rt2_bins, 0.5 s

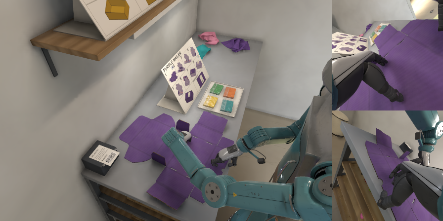R 351 4 785, 8 6 -99, 83 55 10, 29, tips 16 17 107, 16 77 107, 6 44 75. L 548 3 795, 2 -3 -100, -5 100 -3, 96, tips 15 12 122, 21 -105 124, 4 -106 125. Base. Camera 279 606 1667, 38 -62 -68, -86 -50 -2

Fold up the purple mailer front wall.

0 139 128 124 128 128 128 177 128 128 128 128 128 128 128 128 128 128 128 128 128 128 128 0 128 128 128 128 128 128 127 127 127 128 128 128
